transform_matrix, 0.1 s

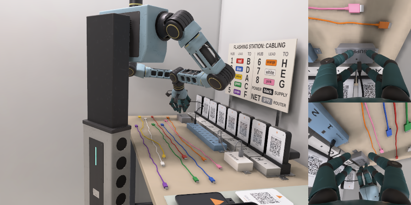R 398 -22 119, 45 20 -87, -41 91 0, 38, tips 19 -27 131, 19 27 131, -19 27 131, -19 -27 131. L 526 66 72, 14 -8 -99, 58 81 2, 27, tips 19 22 132, 19 -21 131, -19 -11 130, -19 10 131. Base. Camera -780 -900 407, 72 67 -18, 68 -73 3
right matrix: -0.790 -0.411 0.455 0.398 -0.358 0.911 0.202 -0.022 -0.498 -0.003 -0.867 0.119; gripper: 0.038; thumb: 0.019 -0.027 0.131; index: 0.019 0.027 0.131; middle: -0.019 0.027 0.131; ring: -0.019 -0.027 0.131
left matrix: -0.801 0.582 0.141 0.526 0.577 0.813 -0.081 0.066 -0.162 0.016 -0.987 0.072; gripper: 0.027; thumb: 0.019 0.022 0.132; index: 0.019 -0.021 0.131; middle: -0.019 -0.011 0.130; ring: -0.019 0.010 0.131
base: 0.000 0.000 0.000

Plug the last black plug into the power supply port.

right matrix: -0.790 -0.411 0.455 0.398 -0.358 0.912 0.202 -0.022 -0.498 -0.004 -0.867 0.119; thumb: 0.019 -0.028 0.131; index: 0.019 0.028 0.131
left matrix: -0.787 0.581 0.207 0.524 0.571 0.814 -0.112 0.070 -0.233 0.029 -0.972 0.072; thumb: 0.019 0.022 0.131; middle: -0.019 0.018 0.112; ring: -0.019 -0.019 0.111
